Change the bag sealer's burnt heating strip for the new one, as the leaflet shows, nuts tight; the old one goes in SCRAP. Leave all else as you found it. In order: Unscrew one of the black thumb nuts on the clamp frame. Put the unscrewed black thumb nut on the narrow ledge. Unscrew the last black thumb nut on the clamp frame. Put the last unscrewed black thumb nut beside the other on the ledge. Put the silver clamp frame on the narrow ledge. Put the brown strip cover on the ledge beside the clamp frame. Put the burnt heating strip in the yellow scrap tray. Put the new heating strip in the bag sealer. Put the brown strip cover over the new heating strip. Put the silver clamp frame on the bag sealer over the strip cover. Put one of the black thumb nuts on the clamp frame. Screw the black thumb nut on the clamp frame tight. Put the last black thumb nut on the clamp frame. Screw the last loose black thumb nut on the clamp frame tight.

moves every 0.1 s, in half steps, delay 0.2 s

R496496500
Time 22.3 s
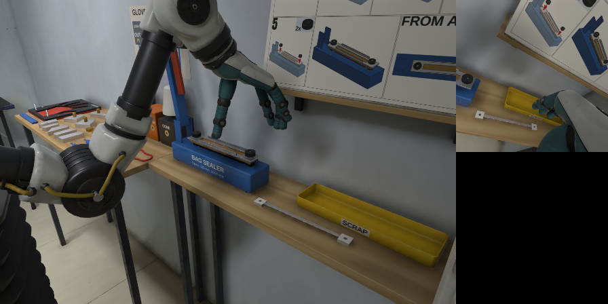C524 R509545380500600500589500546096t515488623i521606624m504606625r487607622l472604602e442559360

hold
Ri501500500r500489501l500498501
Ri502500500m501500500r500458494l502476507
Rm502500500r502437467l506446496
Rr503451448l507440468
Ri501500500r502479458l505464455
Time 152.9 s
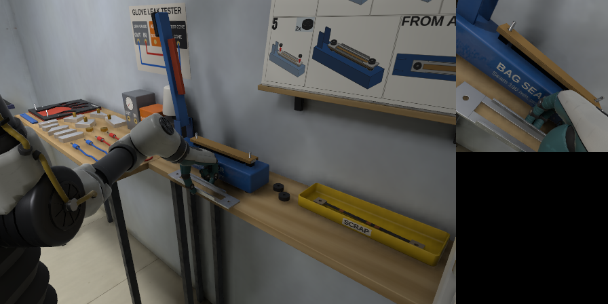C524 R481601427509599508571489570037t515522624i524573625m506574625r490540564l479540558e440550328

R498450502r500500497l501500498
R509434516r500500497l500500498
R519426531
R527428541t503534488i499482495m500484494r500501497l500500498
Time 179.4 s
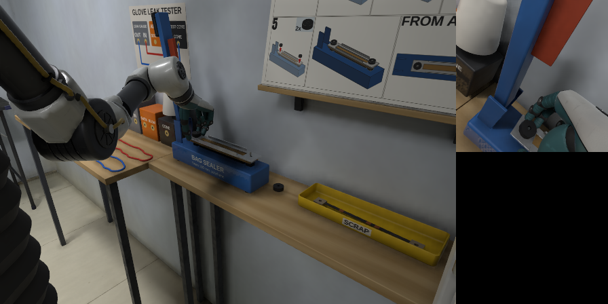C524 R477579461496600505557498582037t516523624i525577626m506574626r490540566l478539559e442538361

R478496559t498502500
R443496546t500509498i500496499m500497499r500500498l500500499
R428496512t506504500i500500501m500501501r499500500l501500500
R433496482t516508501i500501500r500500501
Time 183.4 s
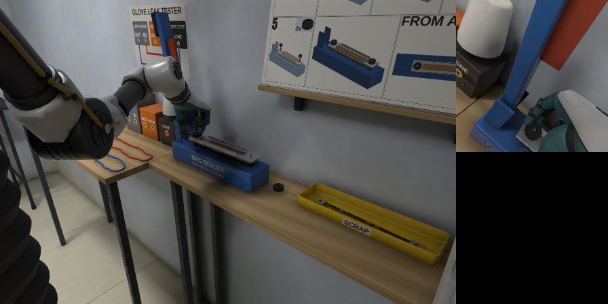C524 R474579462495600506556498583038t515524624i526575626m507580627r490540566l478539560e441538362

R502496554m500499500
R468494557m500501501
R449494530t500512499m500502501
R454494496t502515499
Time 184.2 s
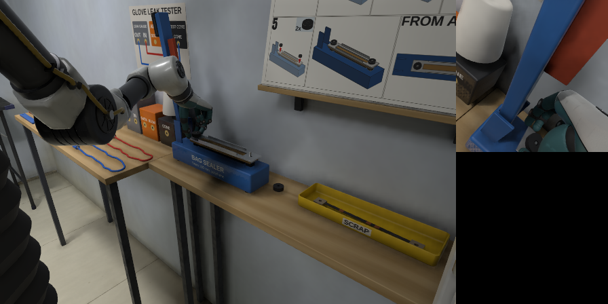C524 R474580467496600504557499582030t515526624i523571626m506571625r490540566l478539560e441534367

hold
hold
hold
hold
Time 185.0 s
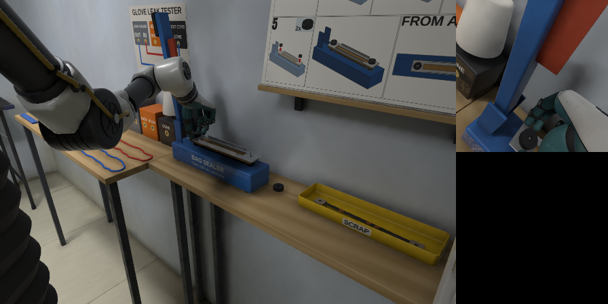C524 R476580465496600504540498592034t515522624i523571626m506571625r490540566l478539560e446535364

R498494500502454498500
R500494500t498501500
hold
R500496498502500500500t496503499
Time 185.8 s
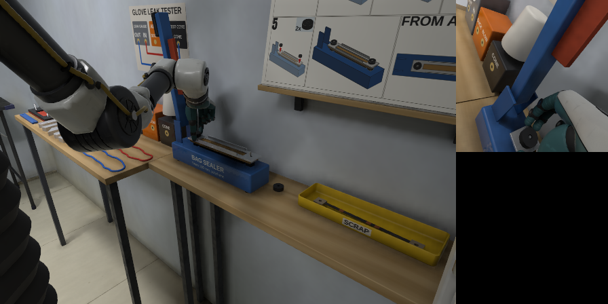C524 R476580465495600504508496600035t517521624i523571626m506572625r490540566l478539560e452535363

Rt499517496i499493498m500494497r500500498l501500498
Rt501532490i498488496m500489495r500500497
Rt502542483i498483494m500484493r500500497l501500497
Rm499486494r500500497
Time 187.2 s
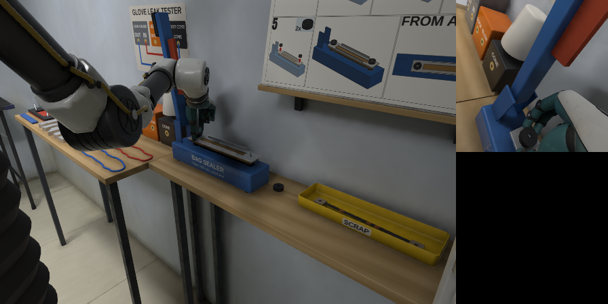C524 R476580465495600504509497600025t518523625i525564624m506564623r490541557l479541552e452534364

hold
hold
hold
hold
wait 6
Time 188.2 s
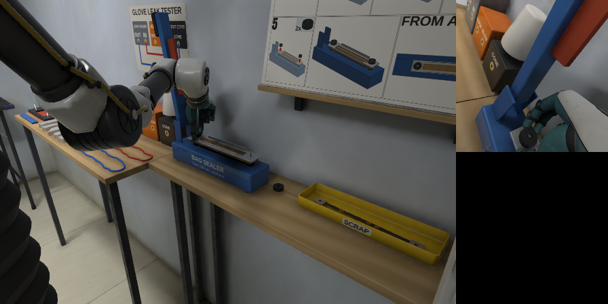C524 R476580465495600504509497600025t518523625i525564624m506564623r490543556l478542551e452534364

hold
hold
hold
hold
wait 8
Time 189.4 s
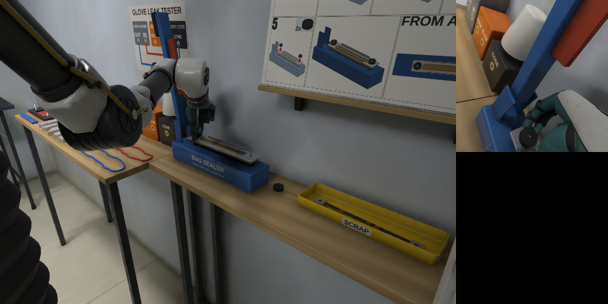C524 R476580465495600504508497600025t518523625i525564624m506564623r490543556l478542551e452534364

hold
hold
hold
hold
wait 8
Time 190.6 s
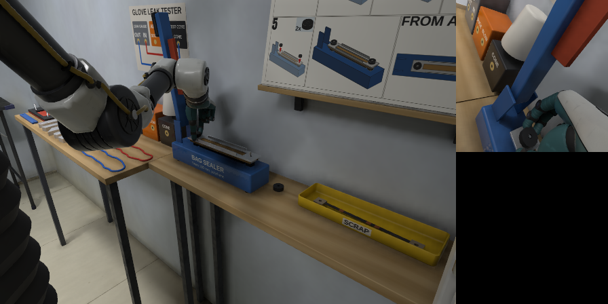C524 R476580465495600504508497600025t518523625i525563624m506564624r490543556l478542551e452534364

R500494500502504500500m499485493
R500494500500528500500
R502494500500556500500
R502494500500572502500t505542481
R500494500498574502500
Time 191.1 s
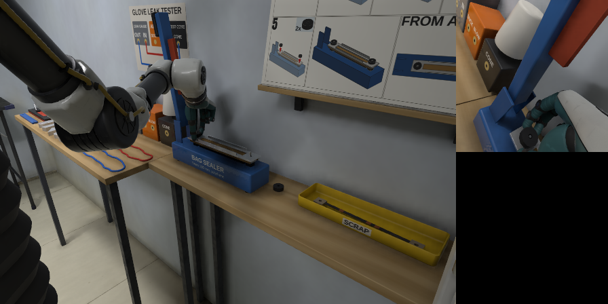C524 R476580465495600503522498598024t515524625i525563624m505564623r490543556l478542551e450535364

R502494500498576500500t508539482i496483493
R504494500498570500500t506534484m501484492
R504494498500546500500i496484494m501483492
R504494498t509534484
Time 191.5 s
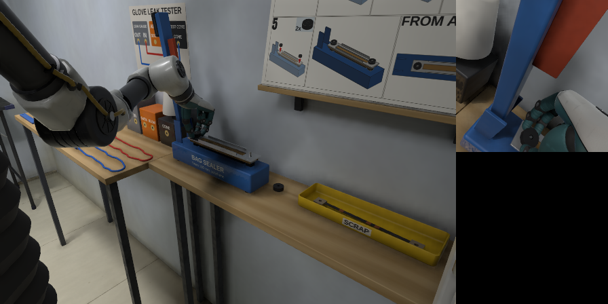C524 R476580465495600504568500574017t514530623i525561624m505564623r490543556l478542551e441534367

hold
hold
Rt506519494i498492497m499491496
Rt499500500i500499500m500499500
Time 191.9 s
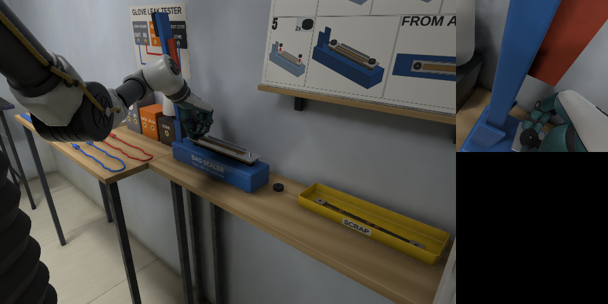C524 R476580465495600505577500564018t513530623i525561624m507564623r490543556l478542551e439533369

Rt500498500i500502500m500502500
Rt500497500i500504500m500504500
Rt501491499i500510500m500511500r500499502l500499501
Rt502491500i500512501m500508501r501497503l500500503
Rt502494501i499508501r500498506l500499503
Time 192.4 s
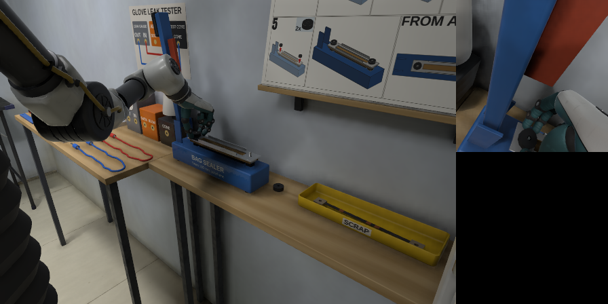C524 R477580465496600505577500564026t512525624i526564624m507567624r490543556l478542551e439533369

Rt502499501i498503501m500501501r500499504l501497504
Rl501498504
R498494498t501502500r500500502l501499503
R498492498r500500502
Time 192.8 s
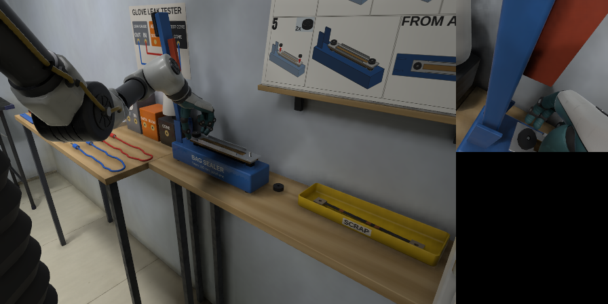C524 R477580465496600505577500564041t515518624i524574626m507575625r490540562l479539556e439533369

R498490498r500500502l500500502
R498488498r500500502
R498484498r500500502
R498478498r500500502
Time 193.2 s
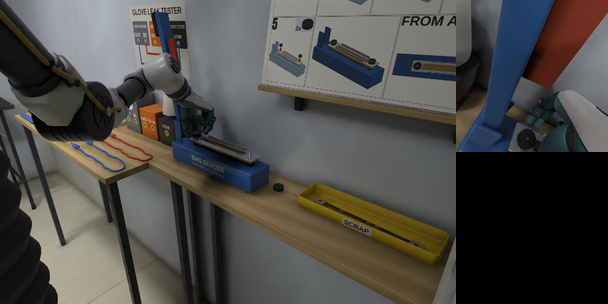C524 R477578465496600505577500564040t515519624i524574626m507575625r490540564l479539559e439533369

R498470498498500500500
R498472500
hold
R498494498
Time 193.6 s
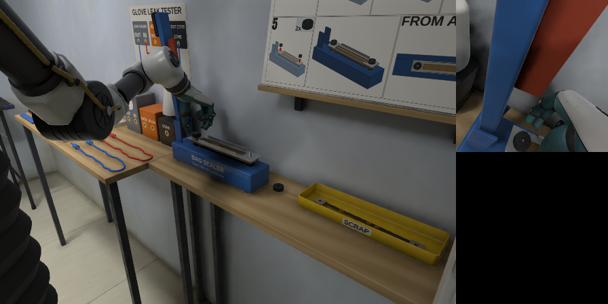C524 R477574465496600504577501564040t515519624i524574626m507575625r490540566l479539559e439533369

hold
hold
R508466486512502488500t500499500i500501500m500501500
R519438473521502473500
R535438457531502461500
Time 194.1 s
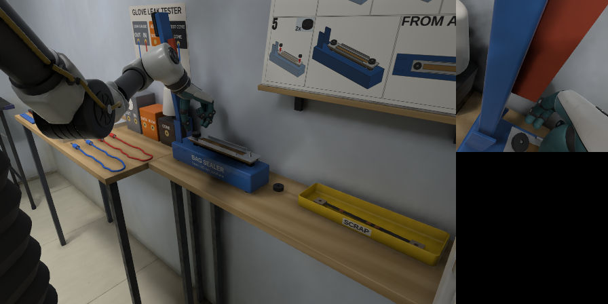C524 R477571465498600507577497563040t515519624i524574626m507575625r490540566l479539559e439534368

R548456444536500453500
R564478432533498457500
R576492427525498467500
R582504429513496480500
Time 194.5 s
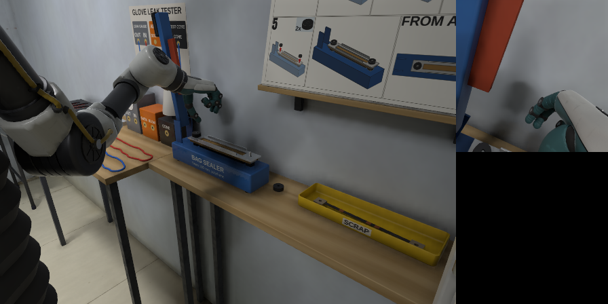C524 R486562457524593527573465559042t515518624i524575626m507575625r490540566l479539559e439541356

R584514429504494490500
R582522431500494496500
R580530433498496498500
R576538435490496504500
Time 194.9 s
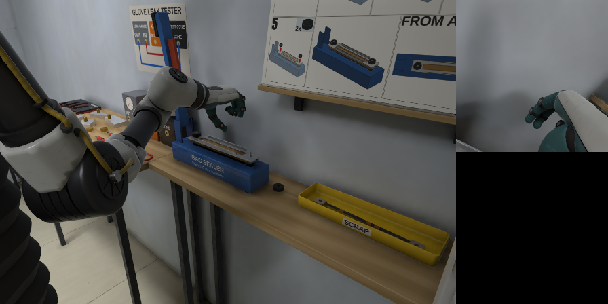C524 R504564443534587535565451558042t515518624i524575626m507575625r490540566l479539559e452547336

R576546439480496515500
R574556446471496527500
R569564454463496535500
R555568464461496535500
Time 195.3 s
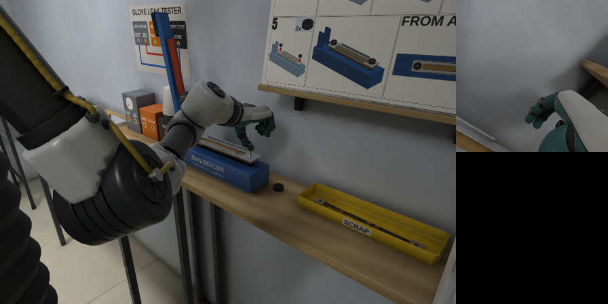C524 R521574429527592528566462564042t515518624i524575626m507575625r490540566l479539559e469543323

R539568475467498531500
R522562485477500521500
R510550492486500512500
R500526496
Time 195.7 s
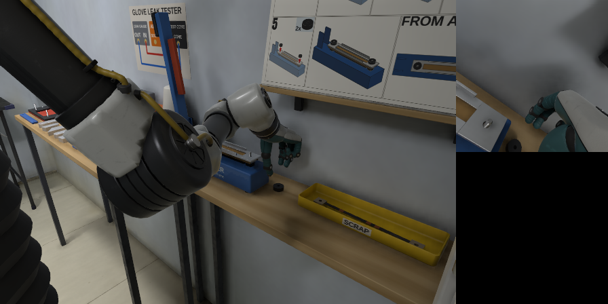C524 R531589421503600504570495571042t515518624i524575626m507575625r490540566l479539559e480536327

R498506498
hold
hold
R502508500
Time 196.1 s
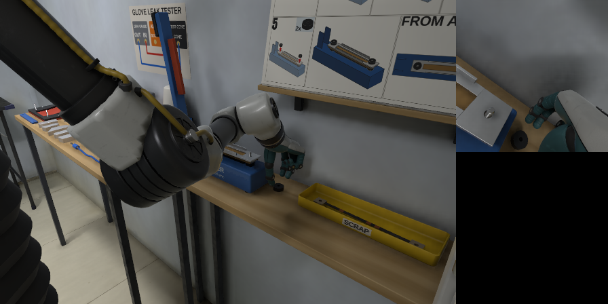C524 R531594421500600500570500571042t515518624i524575626m507576625r490540566l479539559e479536331

R502518502
R500522502
R498520500
R498516498
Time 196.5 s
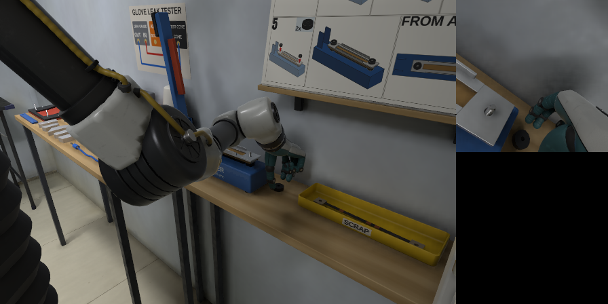C524 R532598421500600500570500571042t515518624i524575626m507575625r490540566l479539559e478536333

R498508500
R498502500
hold
hold
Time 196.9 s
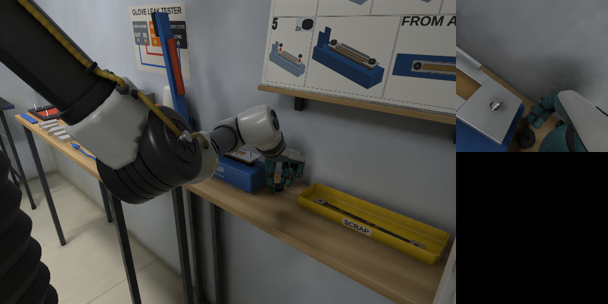C524 R532601421500600500570500571042t515518624i524575626m507576625r490540566l479539559e477537334

hold
Rt500512500i500487500m500489500
hold
Rt500510500i500493499m499490500
Rt500499500i500498499
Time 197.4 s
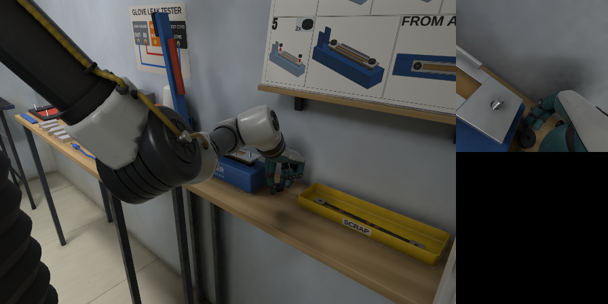C524 R532601421500600500570500571029t515524624i524568626m507570625r490540566l479539559e477537334

Rt501504499i499495499m500500499r500500499
Rt501509497i499492498m500498498r500500497l500501498
Rt501508498i499495499m500499499l501500497
Rt501508498i499494499m500498500r500500497l501501497
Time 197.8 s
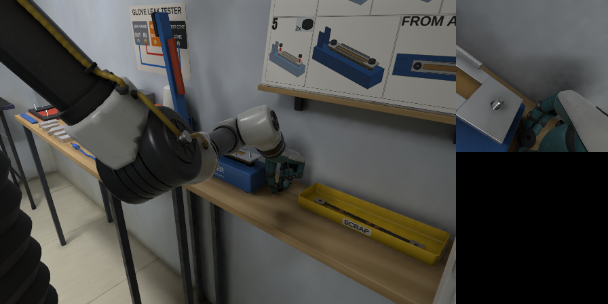C524 R532601421500600500570500571022t515527624i524564626m506564624r490540565l478539559e477537334

Rt502509498i499493499r500500497l501501498
R498494500i499492498m500497499r500500497l500500498
R498492500r500500497l500500498
R498490498r500500497l500500498
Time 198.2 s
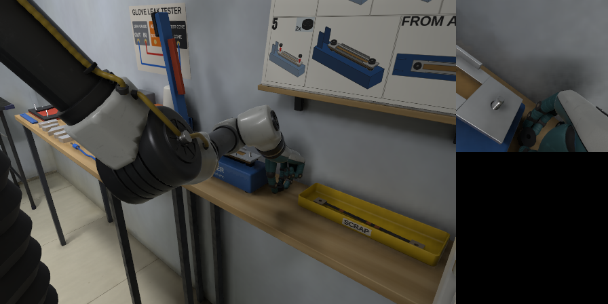C524 R532601421500600500570500571021t515528624i524564626m506564625r490540562l479540556e477537334

R498486498t502510498i499493498l500501498
R498482498r500501498l500501498
R492464496502498498500
R482436489504494496500
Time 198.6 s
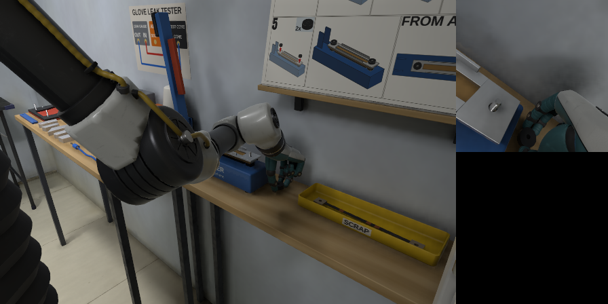C524 R532599421500600500570500571021t515528624i524564626m506563624r490540558l479541553e477537333

R465416485504486496500r500501499l500501499
R447410486502474498500
R438416502500466500500t502512497i498492498m500497499r499501499
R437428528500462502500t502513497i498491498m500496499r499501499
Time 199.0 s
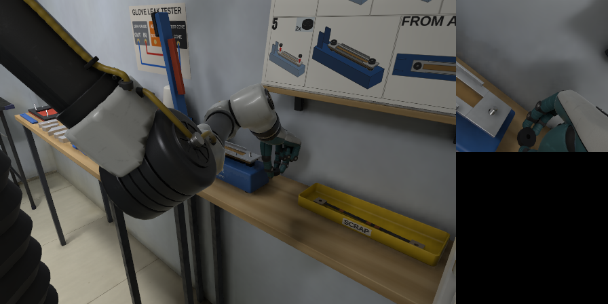C524 R527586419502600502565496576021t515528624i524564626m506563624r490541557l478542551e481535325

R448448548498466502500t502514496i498490497
R462468551494476502500r500501499
R475484539494488502500t502511497i499491497m500497499
R489492518498496502500t502509498i499492498m500498499
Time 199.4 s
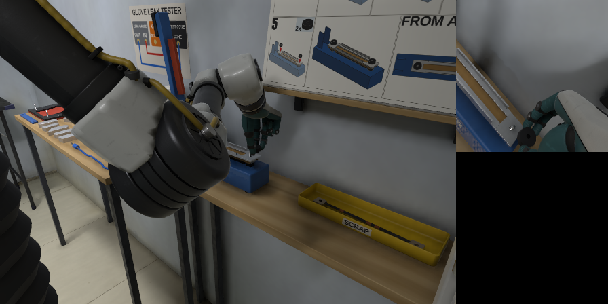C524 R515573426501600501543498590020t515529624i524564626m506563624r490543556l478542551e484533326

hold
hold
hold
R498504500
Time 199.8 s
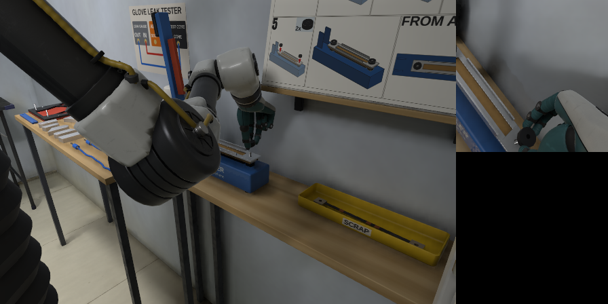C524 R514572428500600500542500591021t515528624i524564626m506563624r490543556l478542551e483534329

R498510500500498500500
R498512500
R498512500
R498510500
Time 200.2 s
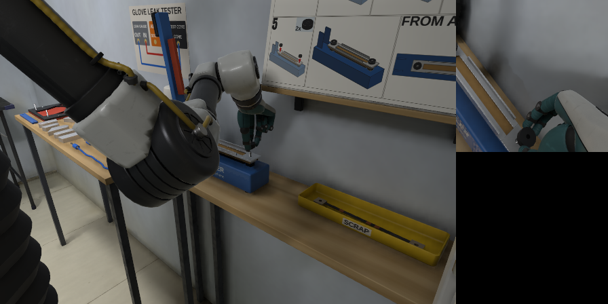C524 R514575428500600500541500591021t515528624i524564626m506563624r490543556l478542551e482534329

R498508500
R498510498
R496510498
R496506498
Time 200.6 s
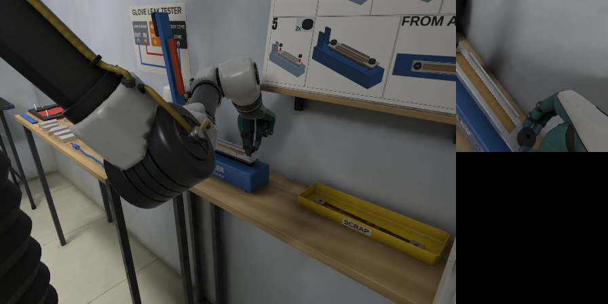C524 R514577428500600500541500591021t515528624i524564626m506563624r490543556l478542551e481535329

hold
Rt502511497i498491497m500497499
Rt502510497
R498498500500506500500t502512497i499490497
R498498500500540500500t502513497m500496499
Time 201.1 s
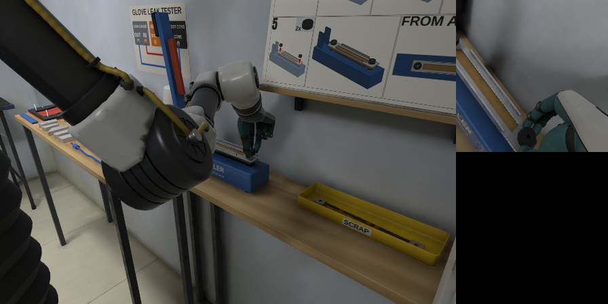C524 R514578428500600500541499591021t515529624i524565626m506564625r490543556l478542551e480535329

R498498500500574500500t502511498m500497499
R496498500498594500500t503512497m500497499
R496498500498598500500t504513496m500496498
R498498500500598500500
